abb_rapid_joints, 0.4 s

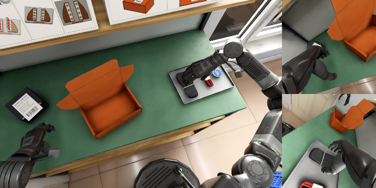R joints 83 81 -59 94 121 -83 -57, 440 -393 920, 1 2 -100, 32 95 2, 73, tips 15 3 124, 21 91 125, 4 91 125, -13 92 122, -27 91 108. L joints 115 59 -85 97 90 -70 26, 567 258 991, -4 -11 -99, -96 28 1, 73, tips 15 -3 124, 21 -91 126, 4 -91 125, -12 -91 122, -28 -93 108. Torso joints 177. Base. Camera 308 65 1652, 29 -26 -92, -61 -79 3
T_ROB_R: MoveAbsJ [83.0,81.1,-58.7,94.5,120.6,-83.5,-56.6], vmax, fine, tool0;
T_ROB_R: g_MoveTo 73.0;
T_ROB_R: Set_thumb [14.6,3.1,124.1];
T_ROB_R: Set_index [20.8,91.2,125.3];
T_ROB_R: Set_middle [4.0,91.0,125.1];
T_ROB_R: Set_ring [-12.6,91.9,121.7];
T_ROB_R: Set_little [-26.6,91.0,108.5];
T_ROB_L: MoveAbsJ [114.7,58.6,-85.3,96.6,90.2,-70.2,26.2], vmax, fine, tool0;
T_ROB_L: g_MoveTo 73.2;
T_ROB_L: Set_thumb [15.0,-2.7,124.1];
T_ROB_L: Set_index [20.7,-91.1,125.6];
T_ROB_L: Set_middle [4.2,-90.8,124.9];
T_ROB_L: Set_ring [-12.4,-91.0,121.7];
T_ROB_L: Set_little [-27.6,-92.6,108.0];
Set_torso [176.6];
Set_base [0.0,0.0,0.0];

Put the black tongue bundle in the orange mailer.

T_ROB_R: MoveAbsJ [80.6,81.5,-59.6,96.1,120.0,-79.6,-56.6], vmax, fine, tool0;
T_ROB_R: g_MoveTo 73.4;
T_ROB_R: Set_thumb [14.7,3.1,124.0];
T_ROB_R: Set_index [20.8,90.7,125.3];
T_ROB_R: Set_middle [4.1,91.5,125.1];
T_ROB_R: Set_ring [-12.6,92.4,121.7];
T_ROB_R: Set_little [-26.9,92.3,108.2];
T_ROB_L: g_MoveTo 73.1;
T_ROB_L: Set_thumb [15.1,-2.8,124.1];
T_ROB_L: Set_index [20.7,-91.3,125.0];
T_ROB_L: Set_middle [4.3,-91.0,124.9];
T_ROB_L: Set_ring [-12.9,-91.3,121.7];
T_ROB_L: Set_little [-27.6,-92.3,108.1];
Set_base [0.1,0.0,0.0];
